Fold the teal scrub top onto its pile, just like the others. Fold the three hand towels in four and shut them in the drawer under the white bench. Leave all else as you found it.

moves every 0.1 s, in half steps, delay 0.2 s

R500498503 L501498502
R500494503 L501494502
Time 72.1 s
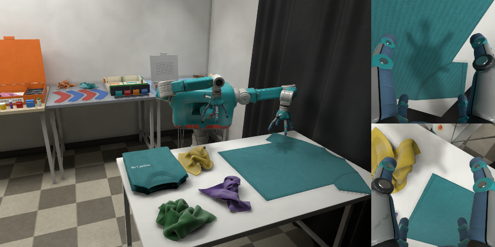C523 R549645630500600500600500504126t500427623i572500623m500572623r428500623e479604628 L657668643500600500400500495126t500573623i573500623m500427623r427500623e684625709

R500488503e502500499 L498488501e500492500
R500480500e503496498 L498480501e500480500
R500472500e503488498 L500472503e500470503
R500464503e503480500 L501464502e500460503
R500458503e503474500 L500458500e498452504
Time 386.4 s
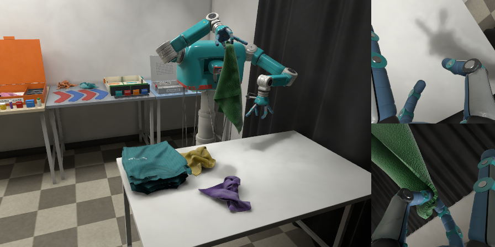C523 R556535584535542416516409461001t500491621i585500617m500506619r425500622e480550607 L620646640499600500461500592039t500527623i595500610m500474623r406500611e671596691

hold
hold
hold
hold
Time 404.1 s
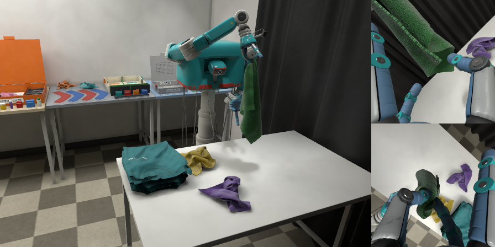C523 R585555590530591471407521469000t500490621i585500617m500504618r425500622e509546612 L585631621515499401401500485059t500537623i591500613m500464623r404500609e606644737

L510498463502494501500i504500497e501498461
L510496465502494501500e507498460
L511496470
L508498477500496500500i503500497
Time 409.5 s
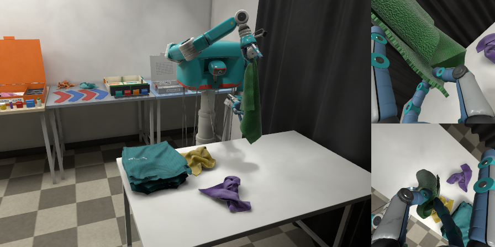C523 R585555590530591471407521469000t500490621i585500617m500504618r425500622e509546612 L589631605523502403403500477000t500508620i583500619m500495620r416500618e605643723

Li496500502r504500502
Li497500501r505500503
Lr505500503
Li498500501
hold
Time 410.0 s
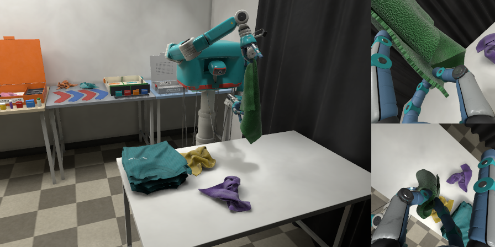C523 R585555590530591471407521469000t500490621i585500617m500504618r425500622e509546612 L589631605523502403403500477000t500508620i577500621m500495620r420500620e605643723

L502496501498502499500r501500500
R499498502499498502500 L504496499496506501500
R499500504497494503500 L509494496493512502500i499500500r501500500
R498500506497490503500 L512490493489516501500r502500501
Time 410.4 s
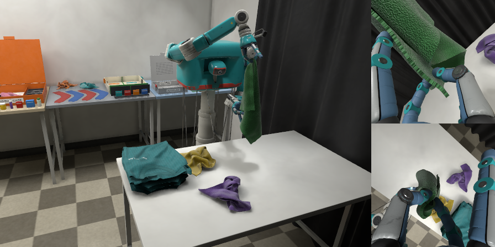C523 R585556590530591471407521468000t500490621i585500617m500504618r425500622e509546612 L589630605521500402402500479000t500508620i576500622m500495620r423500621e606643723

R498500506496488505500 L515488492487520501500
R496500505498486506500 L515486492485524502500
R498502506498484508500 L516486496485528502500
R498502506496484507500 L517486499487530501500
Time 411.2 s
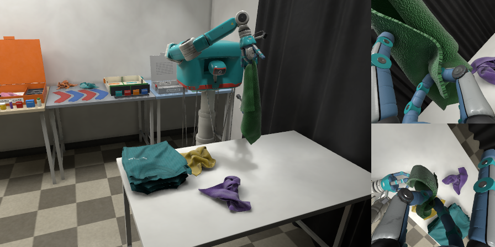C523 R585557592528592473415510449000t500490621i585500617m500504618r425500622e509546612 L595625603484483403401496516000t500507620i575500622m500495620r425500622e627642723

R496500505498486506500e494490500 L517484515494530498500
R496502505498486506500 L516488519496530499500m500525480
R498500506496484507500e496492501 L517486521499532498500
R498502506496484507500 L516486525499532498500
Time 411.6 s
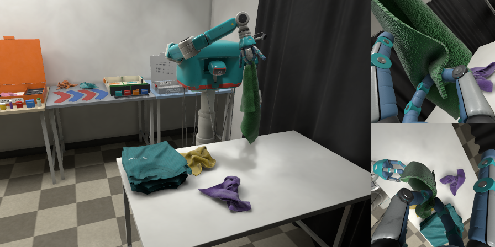C523 R584558593526593474421505440000t500490621i585500617m500504618r425500622e508544612 L598623606463479409408498538000t500507620i575500622m500495619r425500622e634641725

R498500508496484507500 L517484528499530496500
R498502508496484507500 L519488530501530496500
R498502508496486507500 L520488533504532495500
R498502508498486508500e498492501 L521490537506532493500
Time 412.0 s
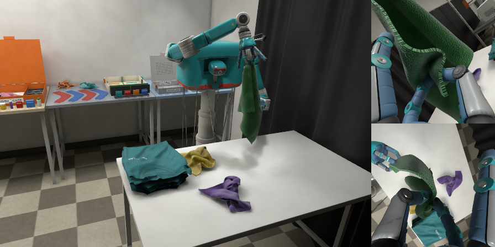C523 R584559594524593474428499430000t500490621i585500617m500504618r425500622e507543612 L601621612443481420419500558000t500508620i575500622m500496620r425500622e644637726

R498502508498484506500e496486501 L521488535508528492500
R496502505496484505500e494488500 L522490531510522488500
R493506504498484508500 L524490525511516482500
R489510503498482506500 L526490518513508477500
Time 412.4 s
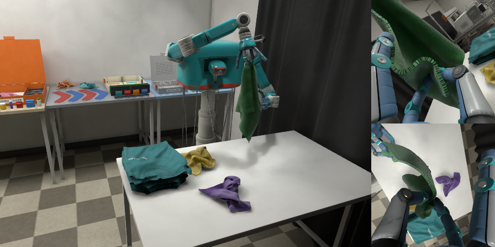C523 R583561595522594474438493422000t500490621i585500617m500504618r425500622e506541612 L607619620426491434433501574000t500508620i575500622m500496620r425500622e657630726

R487516503498482506500 L527488514512504472500
R484520504498482508500 L526490511514504473500
R486520506500482508500 L526490511514502473500
R486518506500480506500 L526488511514502471500
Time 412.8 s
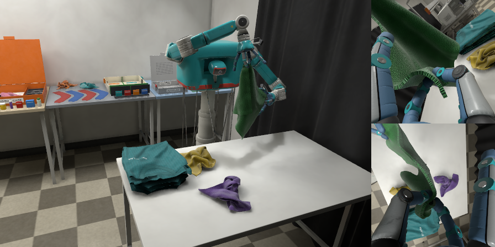C523 R580565596521595476449490414000t500490621i585500617m500504618r425500622e504543611 L612618623424513436437506577000t500508620i575500622m500496620r425500622e672617726

R488518505498480506500 L523486513514502471500
R488518507498482508500 L523486513514502473500
R487520509500482508500 L523486515512504472500
R489520511500482506500 L523486515512504470500
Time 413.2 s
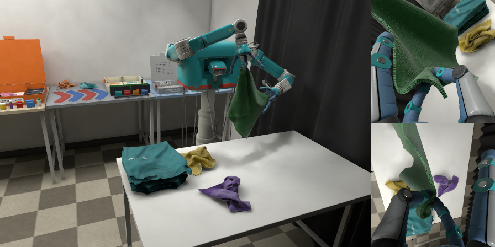C523 R578569596519596478461487409000t500490621i585500617m500504618r425500622e502546610 L617616625428532439439510578000t500508620i575500622m500496620r425500622e683601724

R489520511498480506500 L521486514514502471500
R487520511498480508500e488506497 L521484514514502473500
R488522513498482508500e488506497 L519484516514502473500
R489522516500482506500 L519484516514502471500
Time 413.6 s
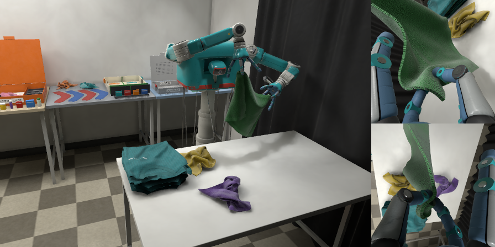C523 R576574598517597480475485404000t500490621i585500617m500504618r425500622e500548609 L622614628435553445443515581000t500508620i575500622m500496619r425500622e688587722

R489522518500482506500 L518482517514502471500
R487522517498482506500 L518484517514504473500
R486524519498482508500 L516484517514504473500
R488524520500480508500 L516482519514502471500
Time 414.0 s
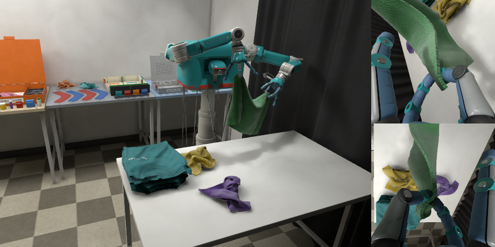C523 R573580601515597482489483402000t500490621i585500617m500504618r425500622e497551608 L627612631447570452448517583000t500508620i575500622m500496619r425500622e690577720

R488524522500480508500 L513480520514502471500
R488526522498482506500 L513480520514502473500
R489526524498482506500 L513482520514502473500
R489524526500482506500 L513482522514502471500
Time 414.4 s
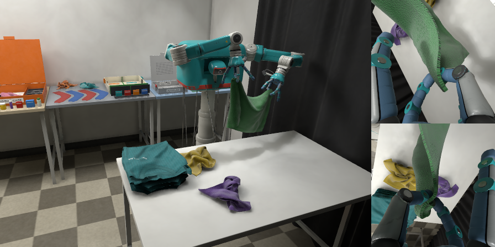C523 R571586605512598483504482402000t500490621i585500617m500504618r425500622e496554607 L630609635463584461453519586000t500508620i575500622m500496619r425500622e690569716

R491526526500482508500 L511480522514502471500
R489526526498482508500 L509480521514504471500
R490528528498480506500 L509480521514504473500
R490528528500480506500 L509480521512502472500
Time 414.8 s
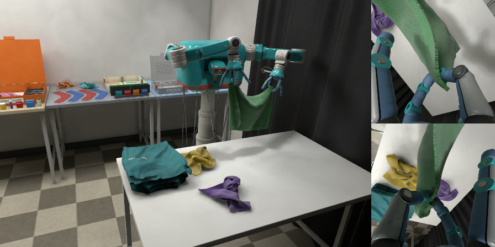C523 R569592611509598483518482403000t500490621i585500617m500504618r425500622e495557607 L634605639482594471458519589000t500508620i575500622m500496619r425500622e689563710

R492526529500482506500 L507480521512502472500
R493522525498484506500 L505482518513502477500
R494518521498488506500 L502484515509500482500
R496514515499492504500 L503488511506500487500
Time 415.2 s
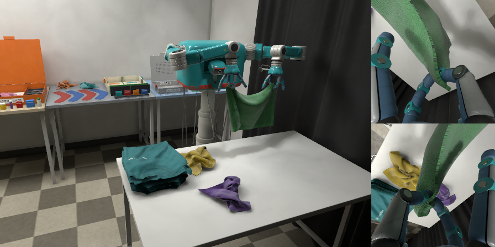C523 R567598616507598484531483407000t500490621i585500617m500504618r425500622e495560607 L636602644500598481463518591000t500508620i575500622m500496619r425500622e687558705

R499506512499494502500 L502492507505502491500
hold
hold
hold
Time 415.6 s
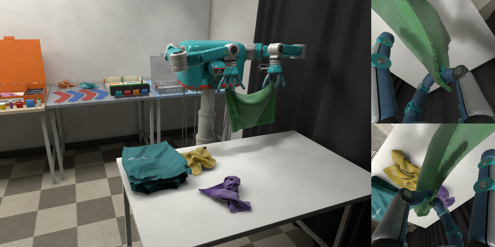C523 R567600618506599484536483408000t500490621i585500617m500504618r425500622e496561607 L636601645507599484465517592000t500508620i575500622m500496619r425500622e685557702

E506507
E524529
E547556
E563575
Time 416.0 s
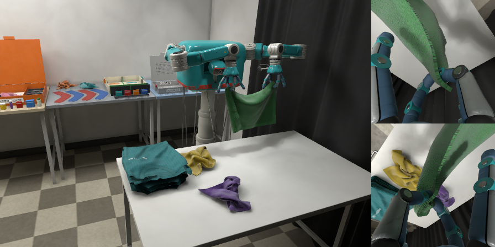C523 R567600618506599484536483408000t500490621i585500617m500504618r425500622e496561607 L636601645507599484465517592000t500508620i575500622m500496619r425500622e685557702

L499496504 E561572
R499498502 E541548
hold
hold
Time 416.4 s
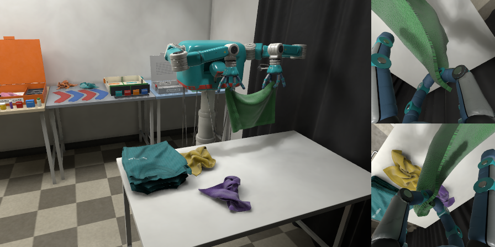C523 R567600618506599484536483408000t500490621i585500617m500504618r425500622e496561607 L636600645507599484465517592000t500508620i575500622m500496619r425500622e685557702

hold
hold
hold
hold
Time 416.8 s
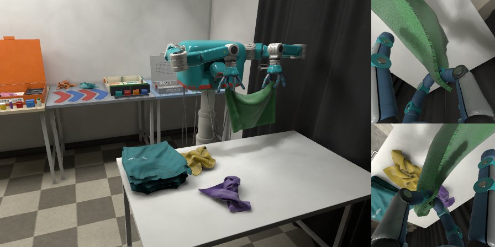C523 R567600618506599484536483408000t500490621i585500617m500504618r425500622e496561607 L636600645507599484465517592000t500508620i575500622m500496619r425500622e685557702

hold
hold
hold
hold
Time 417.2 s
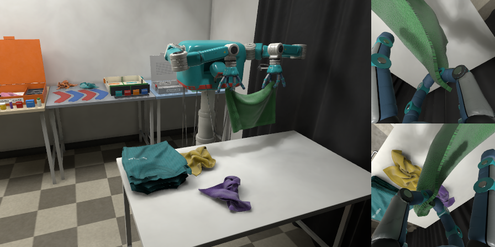C523 R567600618506599484536483408000t500490621i585500617m500504618r425500622e496561607 L636600645507599484465517592000t500508620i575500622m500496619r425500622e685557702

hold
L499496502
R498498499500500496500 L498488499498500499500
R496500495504502490500 L499478494
R495502492505502484500 L496466491497500498500
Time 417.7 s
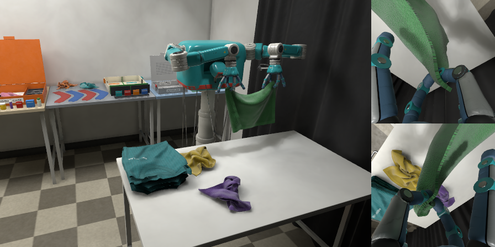C523 R567600618506599484536483408000t500490621i585500617m500504618r425500622e495561607 L636600645507599484465517592000t500508620i575500622m500496619r425500622e685556702

R495502490506500480500 L496458488495500497500
R496504488509500475500 L494448484493500496500
R496506488509502470500 L492444483492500495500
R499510487509502470500 L490442482492500495500
